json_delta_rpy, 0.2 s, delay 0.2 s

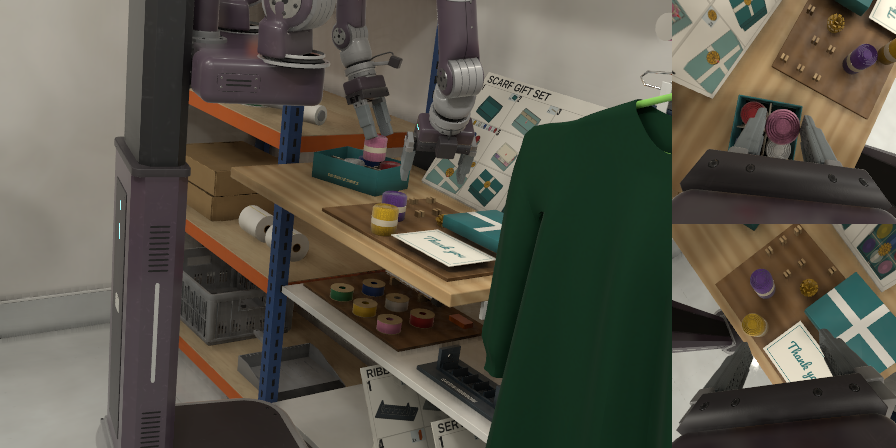R 310 -297 148, 13 47 -87, 97 -25 1, 94. L 365 87 134, 24 -41 -88, -86 -51 0, 48. Base. Camera -484 -1800 568, 36 88 -30, 93 -35 10

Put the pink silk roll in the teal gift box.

{"left": {"position": {"x": 0.0, "y": -0.2, "z": -18.8}, "grip": 0.45}}
